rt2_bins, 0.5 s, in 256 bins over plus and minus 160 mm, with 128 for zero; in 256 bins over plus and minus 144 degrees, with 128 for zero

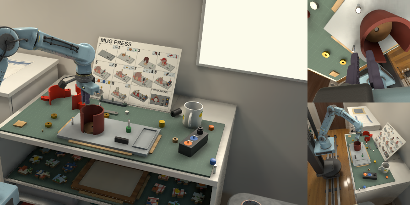R 517 -226 1001, 0 0 -100, -51 -86 0, 13. Base. Camera -824 -861 1762, 86 22 -46, 27 -96 5

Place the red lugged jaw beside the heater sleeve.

0 156 186 129 129 130 155 131 128 128 128
